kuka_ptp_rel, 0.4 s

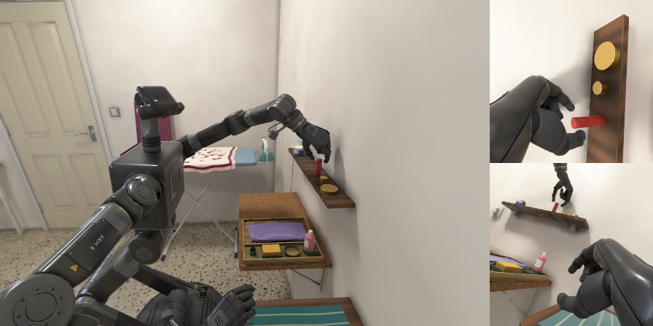R joints 48 96 -99 109 -128 -62 -157, 346 -347 79, 59 64 -49, 49 19 85, 21, tips 15 22 124, 15 72 125, 6 43 74, -10 40 66, -21 39 60. L joints 119 1 -85 60 73 -76 6, 618 -56 371, 36 35 -87, -70 71 0, 20, tips 15 -22 124, 15 -71 125, 7 -43 74, -10 -40 66, -21 -39 60. Torso joints 245. Base. Camera 339 -771 643, 2 93 -36, 100 -3 -2

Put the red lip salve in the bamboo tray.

R: GRIP(20.8)
L: PTP_REL {A1 -1.22, A2 1.04, A3 -0.40, A4 1.35, A5 -0.89, A6 0.82, A7 0.50}
L: GRIP(20.1)
